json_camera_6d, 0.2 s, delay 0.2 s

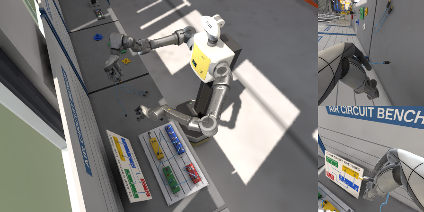R -247 -157 1118, 35 81 47, -77 53 -35, 2, tips 18 38 122, 19 63 124, 7 49 67, -11 47 60. L -169 80 1401, -68 53 50, 25 81 -53, 14, tips 16 -29 122, 18 -72 123, 7 -47 81, -11 -44 71. Base. Camera 1406, 0 -54 -84
{"right": {"position": [-0.247, -0.157, 1.118], "rotation": [0.535, 0.242, -0.809, -0.770, 0.533, -0.350], "gripper": 0.002, "thumb": [0.018, 0.038, 0.122], "index": [0.019, 0.063, 0.124], "middle": [0.007, 0.049, 0.067], "ring": [-0.011, 0.047, 0.060]}, "left": {"position": [-0.169, 0.080, 1.401], "rotation": [0.683, 0.235, 0.691, 0.253, 0.812, -0.526], "gripper": 0.014, "thumb": [0.016, -0.029, 0.122], "index": [0.018, -0.072, 0.123], "middle": [0.007, -0.047, 0.081], "ring": [-0.011, -0.044, 0.071]}, "base": [0.000, 0.000, 0.000]}

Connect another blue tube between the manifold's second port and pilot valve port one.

{"right": {"position": [-0.242, -0.150, 1.137], "rotation": [0.535, 0.242, -0.809, -0.770, 0.533, -0.350], "gripper": 0.000, "thumb": [0.018, 0.051, 0.117], "index": [0.021, 0.051, 0.118], "middle": [0.007, 0.049, 0.068], "ring": [-0.011, 0.047, 0.060]}, "left": {"position": [-0.169, 0.080, 1.401], "rotation": [0.683, 0.235, 0.691, 0.253, 0.812, -0.526], "gripper": 0.014, "thumb": [0.016, -0.030, 0.122], "index": [0.018, -0.072, 0.123], "middle": [0.007, -0.047, 0.081], "ring": [-0.011, -0.044, 0.071]}, "base": [0.000, 0.000, 0.000]}
